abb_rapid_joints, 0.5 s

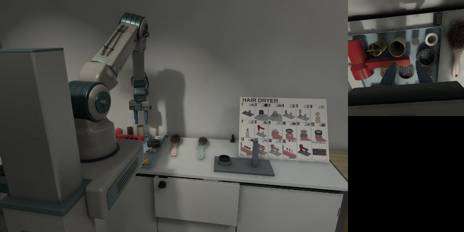R joints 10 51 19 94 -24 39 21, 613 39 125, 0 0 -100, 2 -100 0, 43. Torso joints 584. Base. Camera -568 -400 557, 93 20 -31, 21 -98 -2
MoveAbsJ [9.5,50.9,19.4,93.8,-23.8,39.2,20.9], vmax, fine, tool0;
g_MoveTo 42.9;
Set_torso [584.5];
Set_base [0.0,0.0,0.0];

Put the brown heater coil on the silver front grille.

MoveAbsJ [0.7,56.0,18.8,83.7,-22.6,43.6,25.8], vmax, fine, tool0;
